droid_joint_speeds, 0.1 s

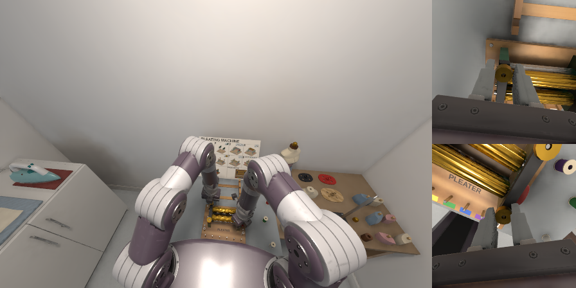R joints -23 17 64 98 62 0 103, 289 -90 109, 1 0 -100, 63 -78 0, 24. L joints -20 43 28 100 -2 9 -162, 387 70 107, 0 1 -100, -8 -100 -1, 30. Torso joints 838. Base. Camera 25 8 919, 72 7 -69, 10 -100 0

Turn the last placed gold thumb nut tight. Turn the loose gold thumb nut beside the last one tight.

[0.00, 0.00, -0.02, 0.02, -1.05, 0.01, -1.13, 0.59, -0.01, -0.03, 0.04, 0.02, 0.03, -0.04, 2.22, 0.58, 0.000, 0.000, 0.000, 0.00]
